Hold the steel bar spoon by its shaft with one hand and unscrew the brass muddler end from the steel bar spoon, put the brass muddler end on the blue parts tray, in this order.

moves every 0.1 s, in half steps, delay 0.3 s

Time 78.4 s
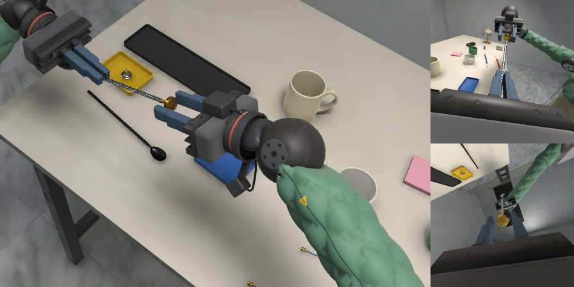C556 R492655372426534558434478429037e588653228 L465667394578513439438500421006e352719340

R500498498419538564500
R498498498419538564500
R496494496419538564500
R496494496419538562500
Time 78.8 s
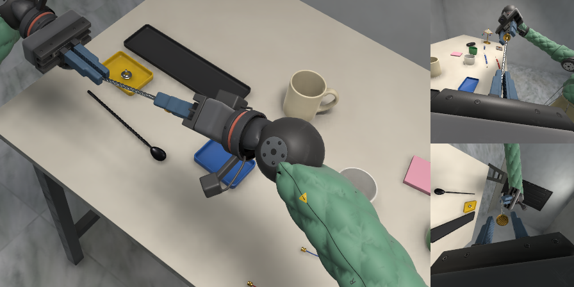C556 R492654372426534558447417481037e587648227 L465667393578513439438500421006e352719340

R498496496417538565500e488460505
R498496496419538564500
R500498496419538564500
R498496496419538564500
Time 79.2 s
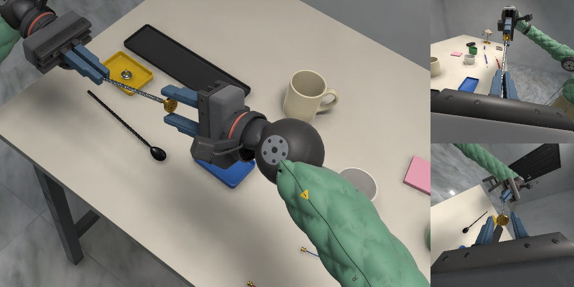C556 R492655372426534558495411545037e585640225 L465667393578513439438500421006e352719340

R496496496417538565500
R496496498419536562500e475440510
R498496498421536562500
R500496498430532555500
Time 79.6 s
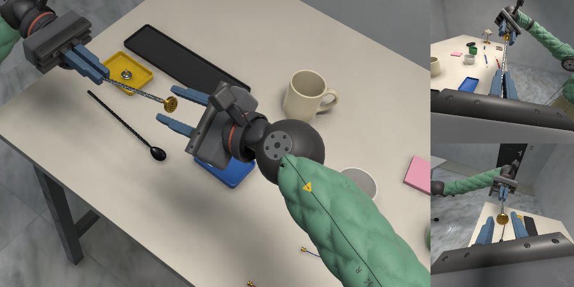C556 R492655372426534559546462580037e582629223 L465667393578513439438500421006e352719340

R498496496458520531500
R498496496487506509500
hold
hold
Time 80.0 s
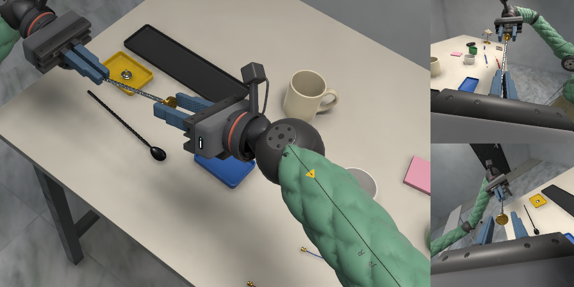C556 R492655372426534558567535565037e576616222 L465667393578513439438500421006e353719340

hold
R496496496502500500463
hold
hold
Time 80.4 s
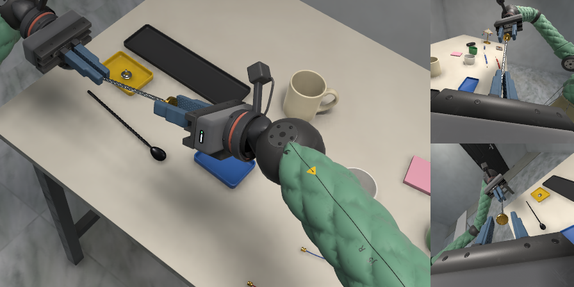C556 R492655372426534558567542561037e575614222 L465667393578513439438500421006e353719340

hold
R498496498500500498500
R498496498523488480500
R498496498557474456500e525558518
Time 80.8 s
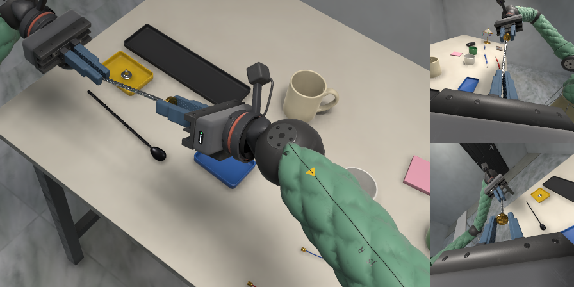C556 R492655372426534558567541561024e575614222 L465667393578513439438500421006e352719340

R500498496578464440500
R500496496583462435500
R498496496581462436500
R496496496579462436500
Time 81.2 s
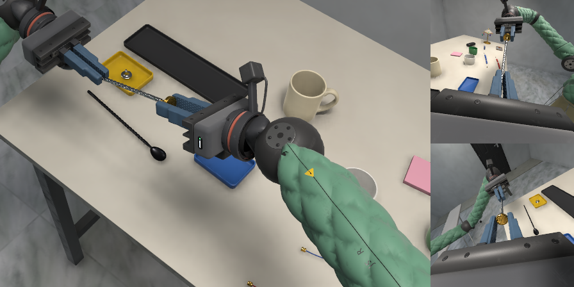C556 R492655372426534558566518573024e577619222 L465667394578512439438500421006e352719340

R496496496581462436500e520568523
R496496496581462436500
R498496496581462436500
R498498496581462436500
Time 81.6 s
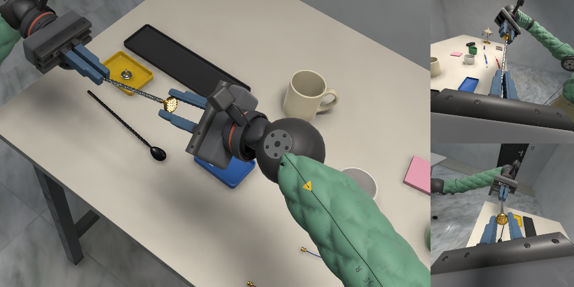C556 R492655372426534558539451578024e583632224 L465667393578513439438500421006e353719340

R496498496579462436500
R496498496581462434500
R496498496579462436500
R498498496579462436500
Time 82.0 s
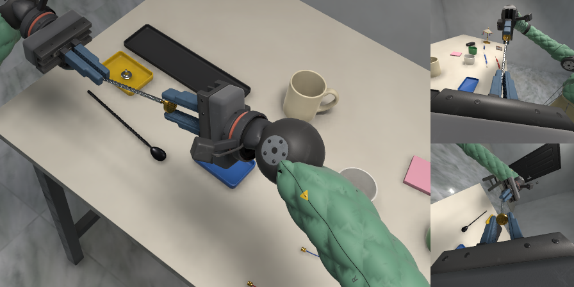C556 R492654372426534559480406529024e586644225 L465667393578513439438500422006e353719340

R498498496581462434500
R498498496579464436500e501520516 L496496498
R496496498581462434500
R498498498581462434500 L496496500
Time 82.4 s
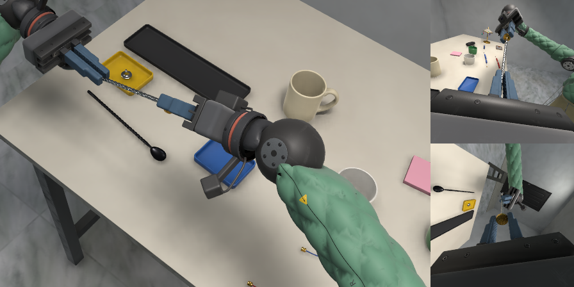C556 R492654372426534558439430463024e587650227 L465667393578513439438500422006e352719340

R498496498581462434500
R498496496581464436500 L496494498
R498496496579464438500 L496494498
R498496496581462436500e501516512 L496496498
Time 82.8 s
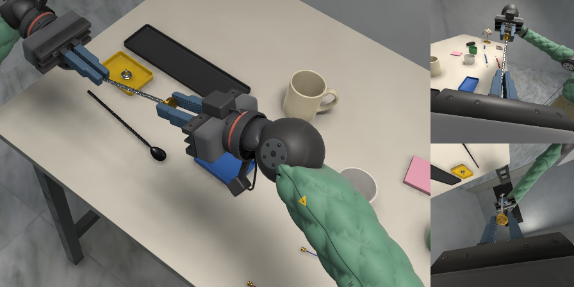C556 R492654372426534558436489424024e588654228 L465667393578513439438500421006e352719340

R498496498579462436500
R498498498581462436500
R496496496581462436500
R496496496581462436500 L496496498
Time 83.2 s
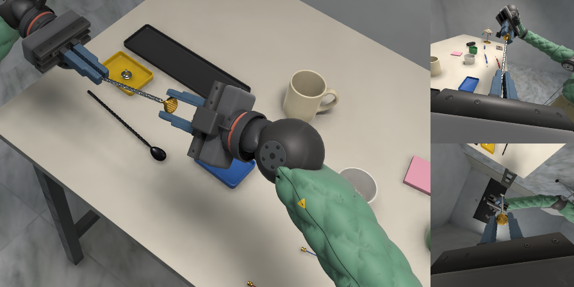C556 R492654372426534558477569431024e588657229 L465667394578513439438500421006e352719340

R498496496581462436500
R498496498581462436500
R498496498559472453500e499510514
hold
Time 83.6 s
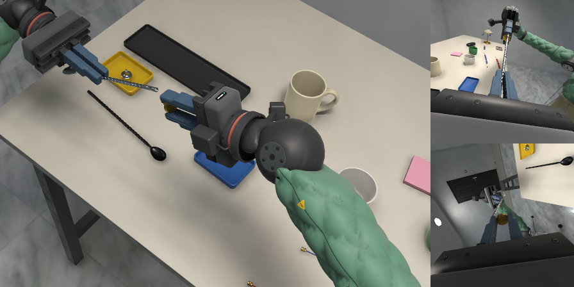C556 R492655372426534558532594485024e588659229 L464667394578512439438500421006e352719340

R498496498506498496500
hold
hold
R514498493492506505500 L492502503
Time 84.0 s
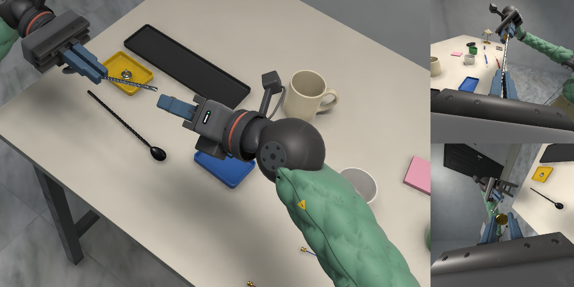C556 R492655372426534558558576529024e588660230 L464667394578512439438500421006e352719340

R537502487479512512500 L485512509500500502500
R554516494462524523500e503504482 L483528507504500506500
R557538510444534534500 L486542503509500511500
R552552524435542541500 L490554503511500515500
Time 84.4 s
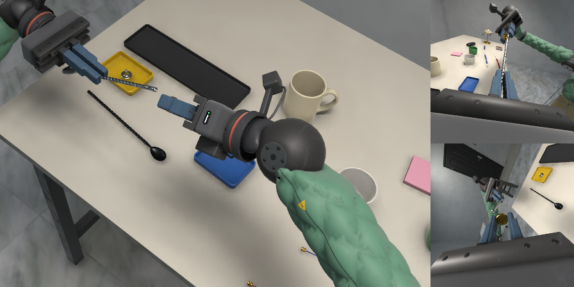C556 R492655372426534558558576529024e589661229 L464667394578512439438500421006e352719340

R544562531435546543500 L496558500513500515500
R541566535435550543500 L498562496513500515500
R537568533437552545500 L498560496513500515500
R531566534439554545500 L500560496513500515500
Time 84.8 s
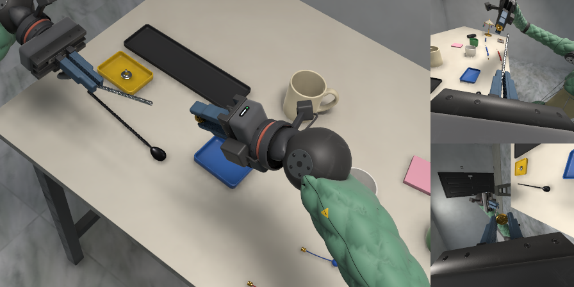C556 R505663374432541561539591483024e589662225 L461676396577521440439499421006e348720340

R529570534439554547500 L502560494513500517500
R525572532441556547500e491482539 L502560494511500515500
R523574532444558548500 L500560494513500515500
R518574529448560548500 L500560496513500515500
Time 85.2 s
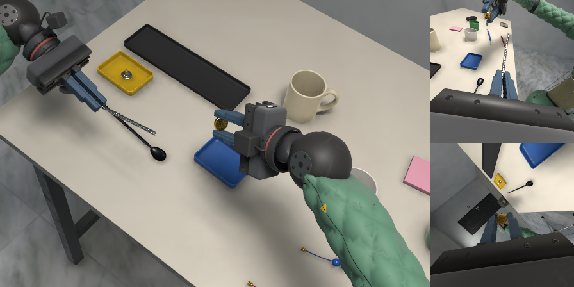C556 R513676381440548564499580439024e589660228 L462689396574534442439500421006e345721340

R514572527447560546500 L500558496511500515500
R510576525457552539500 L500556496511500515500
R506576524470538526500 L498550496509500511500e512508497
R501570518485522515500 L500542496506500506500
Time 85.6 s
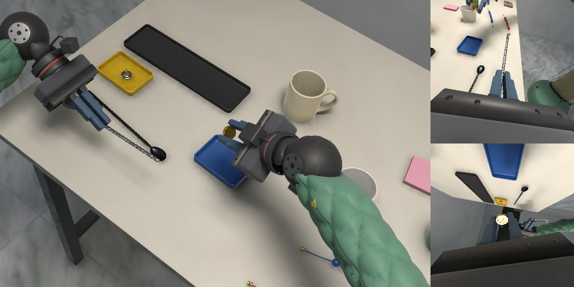C556 R519695390449556565442533426024e587656233 L462704395569549446439500421006e342723339

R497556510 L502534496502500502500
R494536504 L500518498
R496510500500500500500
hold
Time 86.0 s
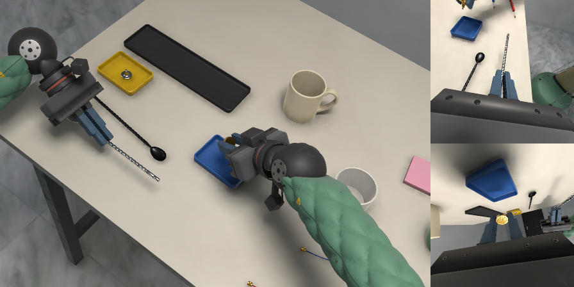C556 R521710395455561565419502441024e584650241 L462715395564557449438500421006e341725338

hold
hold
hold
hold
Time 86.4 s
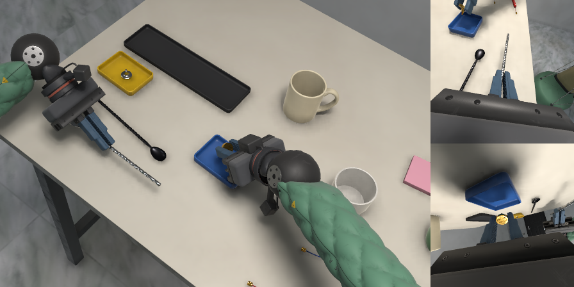C556 R521717396455561565418500443024e584651243 L463719395564558450438500421006e341726338

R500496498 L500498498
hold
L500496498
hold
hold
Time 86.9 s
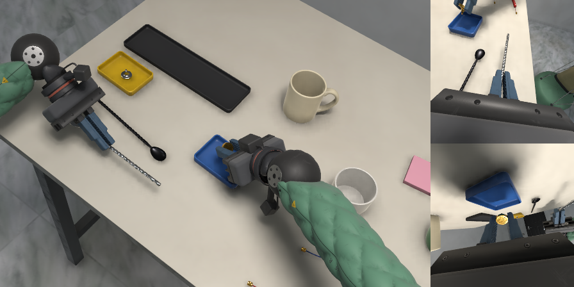C556 R521717396455561565418500443024e584651243 L463719395564558450438500421006e341726338

R496510496 L498512498
R496528496e492500527 L496526498
R498536496e492498527 L496532498
R498532496500500498500e494506525 L498526498
R498522496e496512522 L498518496
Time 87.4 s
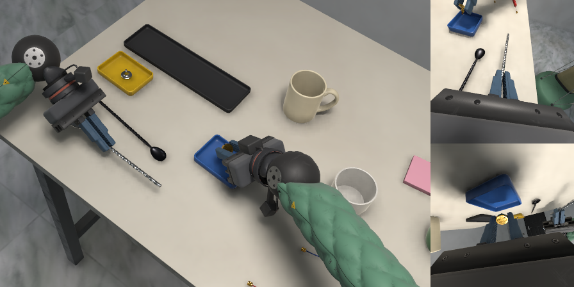C556 R521719396455561565418500443024e584651244 L463721395564558450438500421006e341727338

R498516496 L498512496
hold
hold
hold
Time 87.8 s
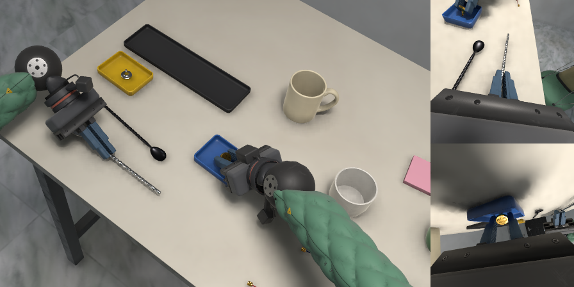C556 R521726396455562565418500443024e583651246 L463727395564558450438500421006e341730336

R498496498500500500500 L500498500
hold
L498496498
hold
hold
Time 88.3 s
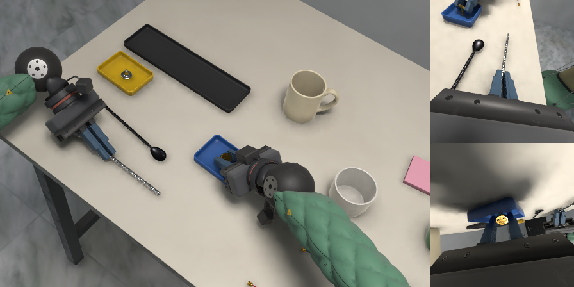C556 R521726396455561565418500443024e583651246 L463728395564558450438500421006e341730336

hold
hold
hold
R498496496500500500513
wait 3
R498490496 L498496498502500500524
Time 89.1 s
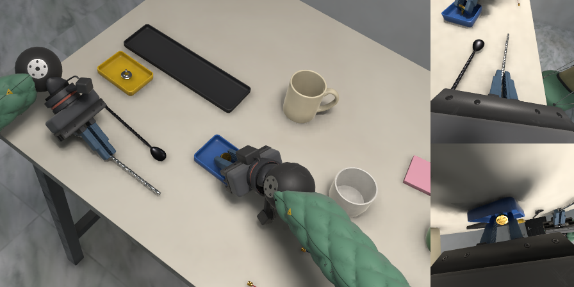C556 R521726396455561565418500443024e583651246 L463728395564558450438500421006e341730336

R501476490498500498500
R507458481496500498500
R514438473496500498500
R519426466 L498492496
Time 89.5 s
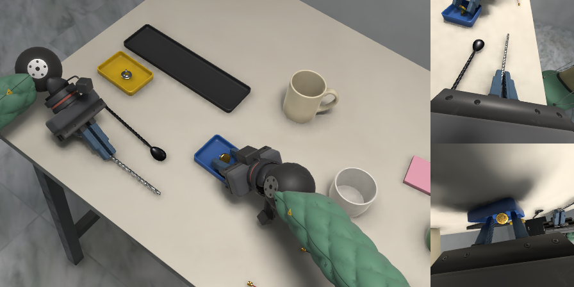C556 R521726396455561565418500443037e583651245 L463728395564558450438500421006e341730336

R523416462498498498500 L498472496
R523422462496498498540 L495450492
R519432466496500498540e506508475 L489430483500500502500
R514444473498500498540e505510484 L480416473502500504540
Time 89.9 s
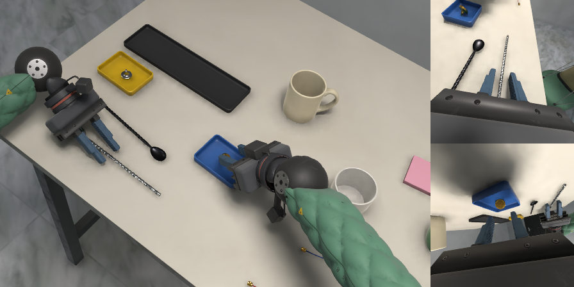C556 R524714391455563564418500443037e585650238 L463728395564558450438500421030e341730336

R507468483500500498540 L473416464504500504540
R501486492500500500540 L469420458502502502540
R498496498500500500530 L471436458500502502540
L473452462500500502540
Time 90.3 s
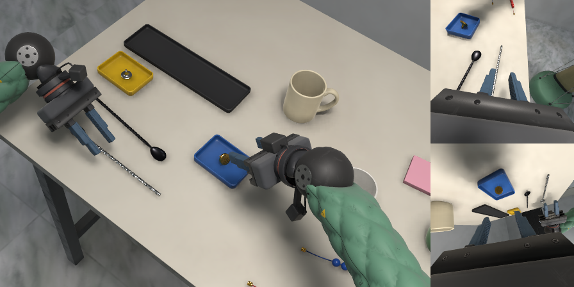C556 R529700385456565562418500442064e587653229 L461714391563560451439500421030e338725338

L484472475502500500535
hold
R498496496
hold
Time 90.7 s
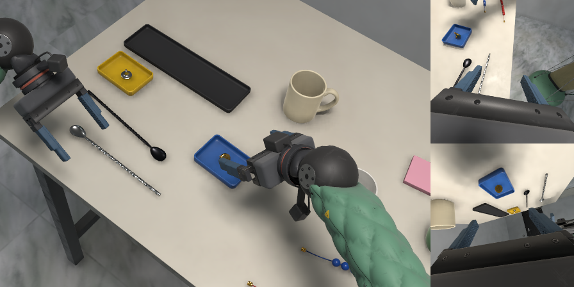C556 R529699384456565562418500442110e588653228 L455701383562562452438500421096e331722340

hold
hold
hold
hold
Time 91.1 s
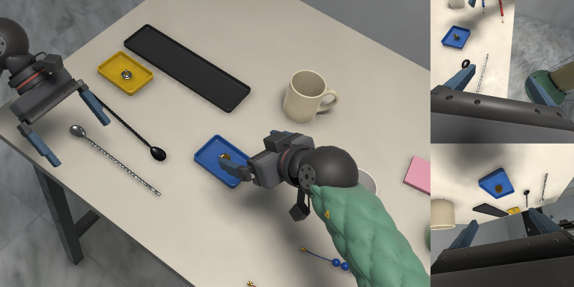C556 R529699384456565562418499442110e588653228 L454700382562562452438501421110e330722340

hold
hold
hold
hold
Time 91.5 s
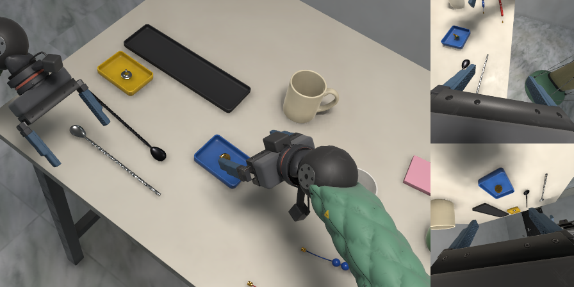C556 R529699384456565562418500442110e588653228 L454700382562562452438501421110e330722340

hold
hold
hold
hold
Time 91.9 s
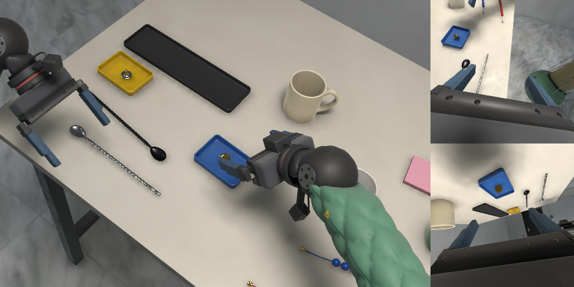C556 R529699384456565562418500442110e588653228 L454700382562562452438501421110e330722340

done
